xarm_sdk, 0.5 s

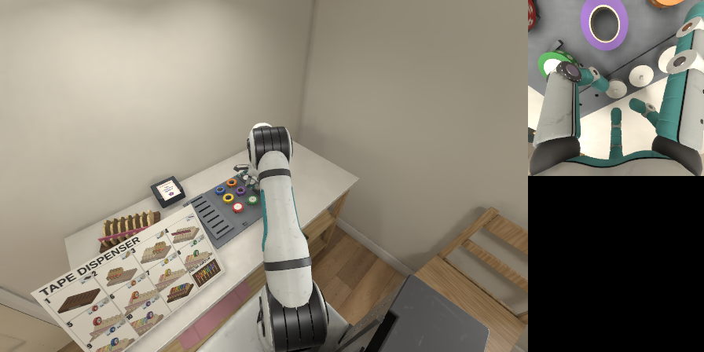R 597 -369 826, 0 0 -100, 4 -100 0, 42, tips 0 -29 132, 111 -36 131, 17 24 132, -17 24 132, -112 -37 129. Base. Camera 4 129 1599, 54 -50 -68, -67 -74 0
arm.set_servo_cartesian([597.2, -369.3, 826.0, 179.9, 0.1, 2.3])
arm.set_gripper_position(228)
arm.move_thumb(0.0, -29.2, 132.4)
arm.move_index(111.4, -36.2, 130.6)
arm.move_middle(16.9, 23.8, 132.1)
arm.move_ring(-16.9, 24.0, 132.2)
arm.move_little(-112.4, -36.6, 129.3)
base.move(0.0, 0.0, 0.0)

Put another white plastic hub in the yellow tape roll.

arm.set_servo_cartesian([597.4, -369.0, 808.0, 179.9, 0.1, 2.3])
arm.set_gripper_position(229)
arm.move_thumb(0.0, -28.4, 132.4)
arm.move_index(113.7, -36.8, 128.1)
arm.move_middle(16.3, 23.2, 132.0)
arm.move_ring(-17.0, 24.1, 132.2)
arm.move_little(-112.7, -36.6, 129.1)
